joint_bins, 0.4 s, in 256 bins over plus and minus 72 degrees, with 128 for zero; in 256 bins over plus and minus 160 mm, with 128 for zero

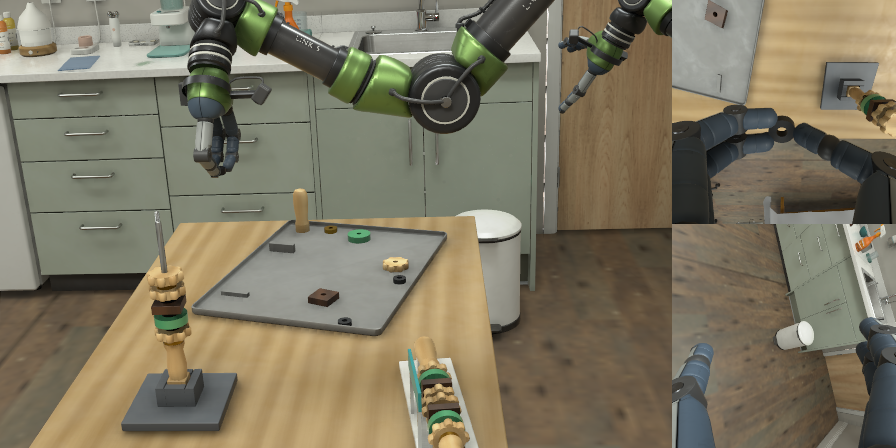R joints 6 -15 135 19 -97 30, 496 -230 240, 83 -12 -54, 38 -58 72, 126, tips 0 -75 146, 12 74 147, -12 74 147. L joints 49 35 85 -41 -107 -117, 407 699 276, 0 0 -100, -63 77 0, 13, tips 0 16 129, 12 -14 131, -12 -15 130. Torso joints 753. Base. Camera -695 1393 675, 72 -59 -35, -65 -76 -6

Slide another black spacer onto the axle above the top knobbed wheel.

128 128 128 128 128 128 255 128 128 128 128 128 128 128 128 128 142 143 111 130 133 126 20 128 128 128 128 128 128 128 128 128 128 128 128 128
